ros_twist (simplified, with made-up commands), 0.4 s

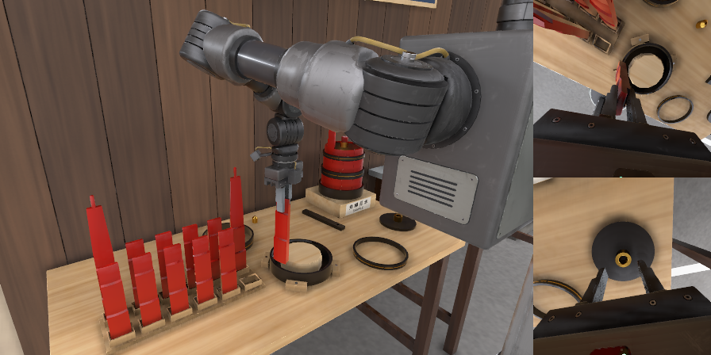R 498 -468 76, -1 0 -100, -1 -100 0, 54. L 467 126 246, 0 0 -100, 29 -96 0, 16. Base. Camera -191 620 631, 78 -52 -35, -56 -83 0

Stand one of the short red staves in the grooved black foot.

right_twist: {linear: {x: 0.000, y: 0.000, z: 0.000}, angular: {x: 0.00, y: 0.00, z: 0.00}}
right_gripper: {position: 0.054}
left_twist: {linear: {x: 0.065, y: -0.069, z: 0.005}, angular: {x: 0.01, y: 0.00, z: -1.38}}
left_gripper: {position: 0.010}
cmd_vel: {linear: {x: 0.000, y: 0.000}, angular: {z: 0.000}}
